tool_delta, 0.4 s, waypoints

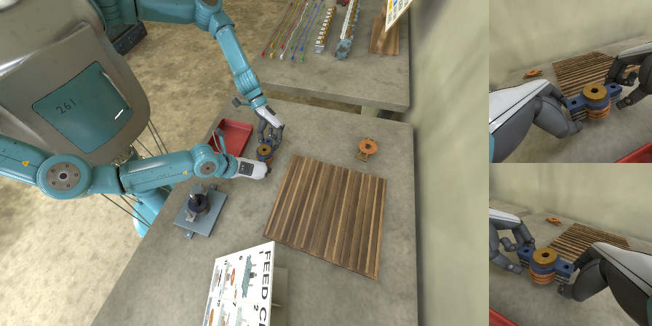R -2 608 378, 19 87 46, 93 -2 -36, 13, tips 15 27 124, 15 65 125, 7 45 63. L 31 610 472, -17 87 -47, -93 2 36, 12, tips 15 -28 124, 16 -67 125, 7 -44 63. Base. Camera 638, -7 83 55, 100 9 0

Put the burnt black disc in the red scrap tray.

R527495438500500500514t500492500i500509500m500499510 L530499452500499501514t500510500i500490500m500501510 B500500500
